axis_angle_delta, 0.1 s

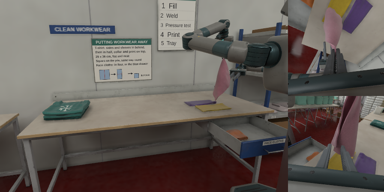R 595 -41 1043, -48 80 -35, 86 51 1, 30. L 587 54 1229, 21 -27 -94, 78 62 0, 3. Base. Camera -725 997 1285, 95 -19 -24, -20 -98 -2

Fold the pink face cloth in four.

right position: -1.4 1.8 -0.6; rotation: 0.48 0.03 0.88 0.8
left position: -0.1 -0.1 0.1; rotation: 0.35 -0.23 -0.91 0.1; gripper: 0.4
base: 0.0 0.0 0.0
